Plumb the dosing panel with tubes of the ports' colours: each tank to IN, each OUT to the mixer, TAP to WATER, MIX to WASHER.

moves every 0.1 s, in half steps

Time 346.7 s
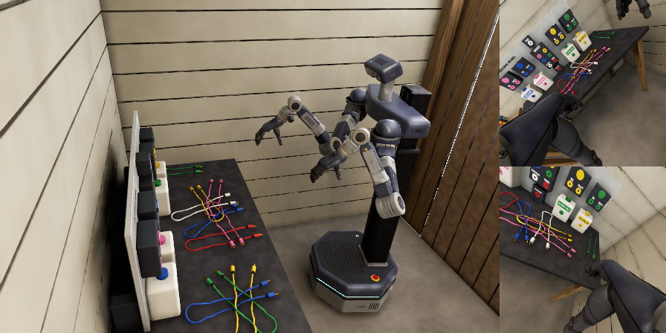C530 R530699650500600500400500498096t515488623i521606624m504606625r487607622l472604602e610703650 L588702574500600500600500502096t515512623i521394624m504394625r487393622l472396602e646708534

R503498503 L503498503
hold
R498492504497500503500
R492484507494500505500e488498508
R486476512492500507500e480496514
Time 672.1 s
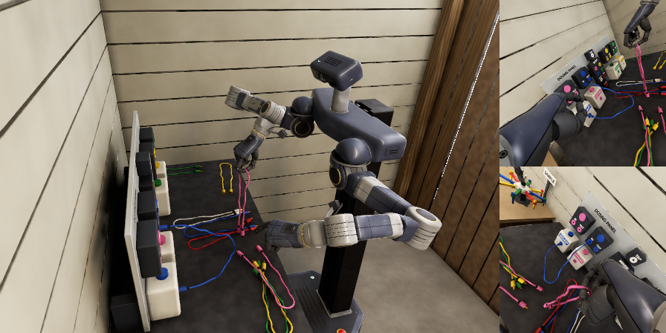C530 R503669529499600500415499447000t518544606i519561607m506545563r490543556l478542551e491628615 L520670431480594528587530462000t532422594i529390621m505460564r490462558l478462554e618654435

R563502528500536500500e499492446
R548502522500532500500e502488453
R527504516502528499500e500498460
R494510505502518499500
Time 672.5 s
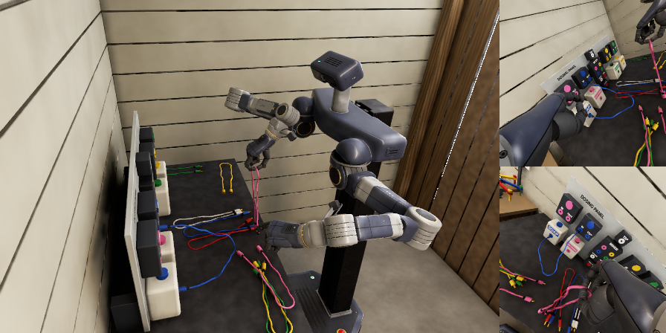C530 R511670532499600500406499466000t518544606i519561607m506545563r490543556l478542551e491626605 L520670431480594528587530462000t532422594i529390621m505460564r490462558l478462554e617654435

R462516496502508499500
R441518490
R434520488
R436526487498500501500
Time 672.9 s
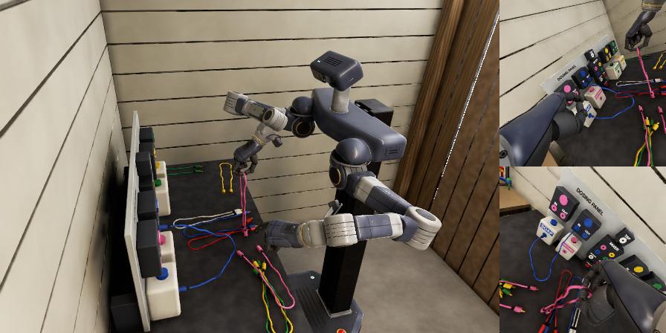C530 R498675530500600501405500470000t518544606i519561607m506545563r490543556l478542551e489631607 L520670431480594528587530462000t532422594i529390621m505460564r490462558l478462554e617654435

R437530485e495522515
R439534487e496518514
R441538487
R443542488
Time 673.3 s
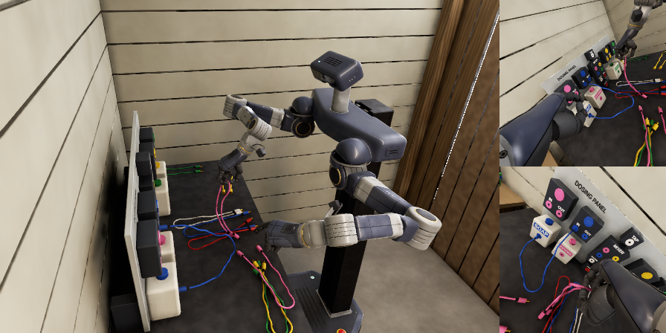C530 R486682526500600501405500470000t518544606i519561607m506545563r490543556l478542551e488636610 L520670431480594528587530462000t532422594i529390621m505460564r490462558l478462554e618654435

R443542488e493540501
R446544489e493544498
R448548489e495540497
R452552491e496534498
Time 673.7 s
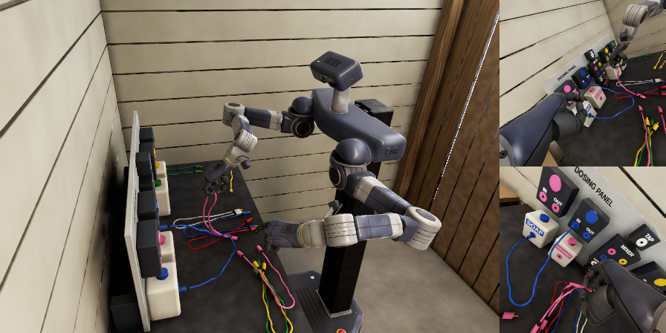C530 R473692523500600500405500470000t518544606i519561607m506545563r490543556l478542551e487645610 L520670431480594528587530462000t532422594i529390621m505460564r490462558l478462554e617654435

R455554491e498528494
R455556491
R455556491
R457556490
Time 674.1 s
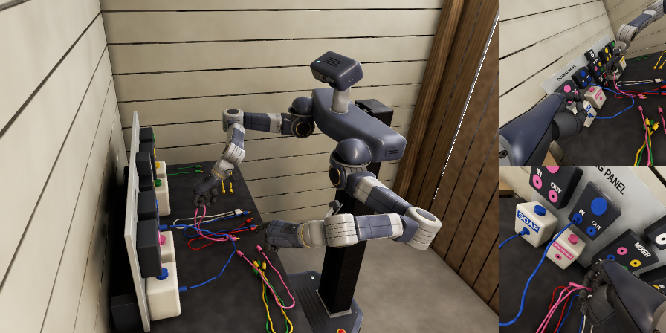C530 R461706520500600500405500470000t518544606i519561607m506545563r490543556l478542551e486652608 L520670431480594528587530462000t532422594i529390621m505460564r490462558l478462554e618654435

R459558493
R464560494e501530486
R468562493e502528487
R468564493e503532482
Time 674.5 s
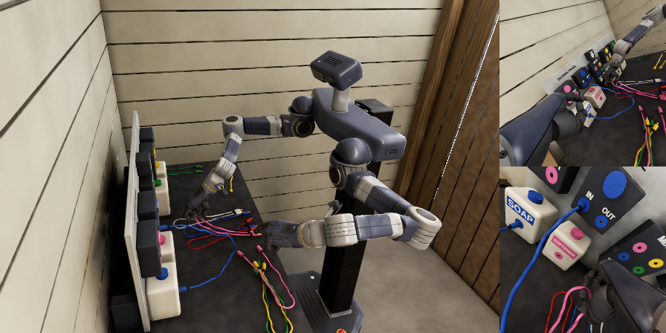C530 R453720518500600500405500470000t518544606i519561607m506545563r490543556l478542551e486659606 L520670431480594528587530462000t532422594i529390621m505460564r490462558l478462554e618654435

R469566495e504534483
R469566495e506536482
R474564494e506534476
R479564497e507532481
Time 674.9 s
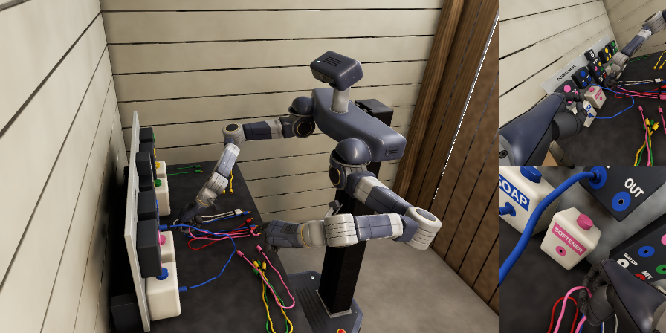C530 R446735516500600500405500470000t518544606i519561607m506545563r490543556l478542551e487666601 L520670431480594528587530462000t532422594i529390621m505460564r490462558l478462554e618654435

R485562497
R487558500
R490552501
R492542499t501505496i501492497m500500503r500499502l500499501
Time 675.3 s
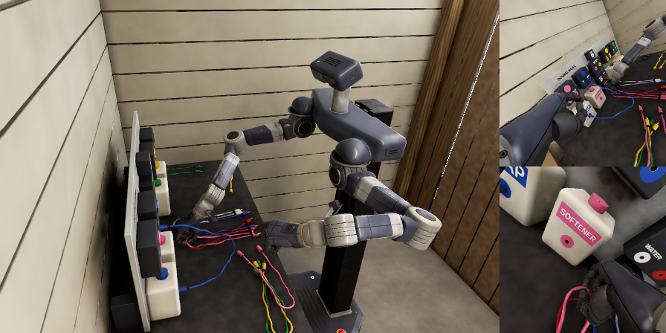C530 R443746516500600500405500470000t518544606i519561607m506545563r490543556l478542551e489673598 L520670431480594528587530462000t532422594i529390621m505460564r490462558l478462554e618654435

R494534500t500496499i500496499m500499506r500499503l500499502
R496524501t500482500i499508500m500499511r500498508l501498507
R497514503t499476500i498517500m500499508r500499505
R500506503t498478499i498518500m500499504e500498494
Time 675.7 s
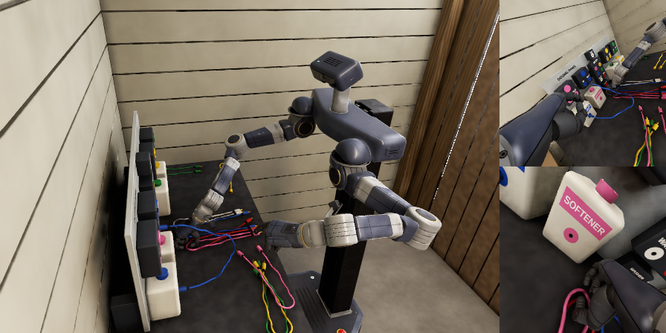C530 R442753516499600500405500470018t517525606i517571607m506543573r490541563l479540558e491677596 L520670431480594528587530462000t532422594i529390621m505460564r490462558l478462554e618654435

Rt499487500i499509500m500500502r500500502l500499502
R503496500t499496500r500500502l500500502
R506494500t500499501r500500502
R512486505r500500502
